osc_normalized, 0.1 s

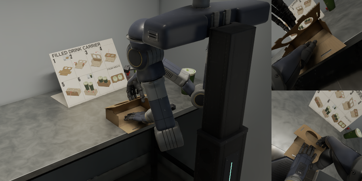R 380 11 975, -25 0 -97, 97 0 -25, 80, tips 15 -1 125, 22 93 125, 4 96 125, -12 95 122, -27 93 108. L 346 3 816, 21 -4 -98, -98 1 -21, 30, tips 56 -104 74, 27 -143 97, 4 -154 101, -18 -146 97, -40 -123 86. Base. Camera -811 948 1727, 71 -56 -42, -62 -79 -1

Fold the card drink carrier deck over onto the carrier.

[-0.014, 0.003, -0.034, -0.001, 0.024, 0.001, -0.65, 0.000, 0.000, 0.000, 0.000, 0.000, 0.000, 0.000, 0.000, 0.000, 0.000, 0.000, 0.000, 0.000, 0.000, 0.000, 0.000, 0.000, 0.000, 0.000, 0.000, 0.000, 0.69, 0.000, 0.000, 0.000, 0.000, 0.000, 0.000, 0.000, 0.000, 0.000, -0.003, -0.006, -0.010, 0.000, 0.000, 0.000, 0.000, 0.000, 0.000]
